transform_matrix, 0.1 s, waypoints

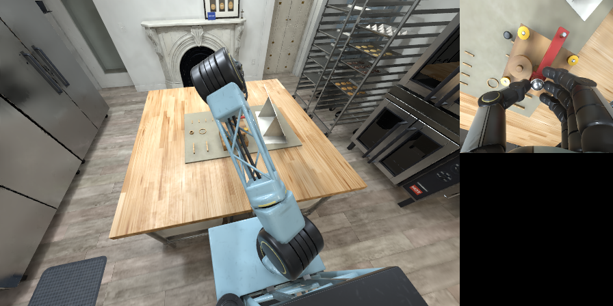R 843 -24 1161, 0 0 -100, -91 -42 0, 22, tips 0 -22 175, 30 19 177, 0 24 179, -30 18 177. Base. Camera 15 186 1792, 62 -14 -77, -22 -98 0
matrix: 0.420 -0.908 0.003 0.843 -0.908 -0.420 -0.001 -0.024 0.002 -0.003 -1.000 1.161; gripper: 0.022; thumb: 0.000 -0.022 0.175; index: 0.030 0.019 0.177; middle: 0.000 0.024 0.179; ring: -0.030 0.018 0.177
base: 0.000 0.000 0.000

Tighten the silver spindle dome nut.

matrix: 0.463 -0.887 0.003 0.844 -0.887 -0.463 -0.001 -0.023 0.003 -0.002 -1.000 1.161; gripper: 0.025; thumb: 0.000 -0.023 0.175; index: 0.030 0.020 0.178; middle: 0.000 0.025 0.179; ring: -0.030 0.019 0.178
